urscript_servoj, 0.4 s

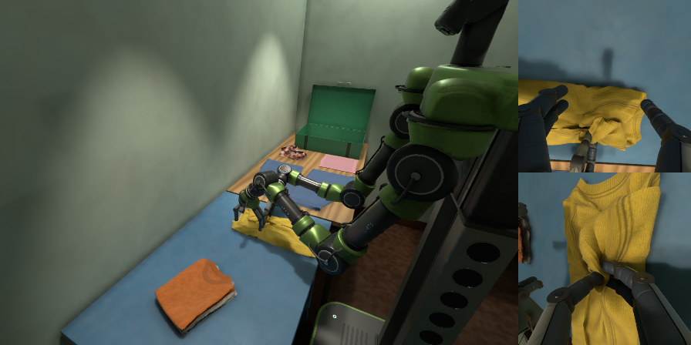R joints 6 12 85 73 -97 86, 557 -87 39, 11 54 -83, 12 -84 -53, 0, tips 0 -8 145, 12 4 147, -12 4 146. L joints -23 16 100 -15 -78 -159, 583 41 84, 1 0 -100, 100 0 1, 104, tips 0 61 145, 12 -59 147, -12 -60 147. Torso joints 579. Base. Camera 210 761 742, 37 -81 -46, -90 -43 2
servoj([0.0984, 0.2165, 1.4820, 1.2776, -1.6991, 1.4965]) # right
rq_move(255) # right
set_thumb([0.000, -0.008, 0.145]) # right
set_index([0.012, 0.004, 0.147]) # right
set_middle([-0.012, 0.004, 0.146]) # right
servoj([-0.3959, 0.2821, 1.7463, -0.2556, -1.3677, -2.7796]) # left
rq_move(45) # left
set_thumb([0.000, 0.061, 0.145]) # left
set_index([0.012, -0.059, 0.147]) # left
set_middle([-0.012, -0.060, 0.147]) # left
set_torso([0.579])
set_base([0.000, 0.000, 0.0000])

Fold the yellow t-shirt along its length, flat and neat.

servoj([0.0876, 0.2200, 1.4849, 1.2786, -1.6992, 1.5042]) # right
rq_move(195) # right
set_thumb([0.000, -0.027, 0.145]) # right
set_index([0.012, 0.024, 0.147]) # right
set_middle([-0.012, 0.026, 0.147]) # right
set_index([0.012, -0.060, 0.147]) # left
set_middle([-0.012, -0.060, 0.146]) # left
set_base([0.000, 0.000, -0.0004])
